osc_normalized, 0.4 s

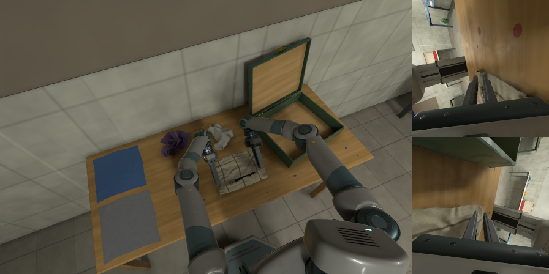R 532 -206 38, -83 0 -56, -56 0 83, 17. L 534 57 40, -83 0 -56, 56 0 -83, 15. Base. Camera 139 231 1168, 52 -16 -84, -36 -93 -4

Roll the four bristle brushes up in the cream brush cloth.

[0.040, 0.003, 0.030, -0.002, -0.019, -0.003, 0.73, 0.044, -0.002, 0.026, -0.010, -0.015, 0.002, 0.74, 0.000, 0.000, 0.000]
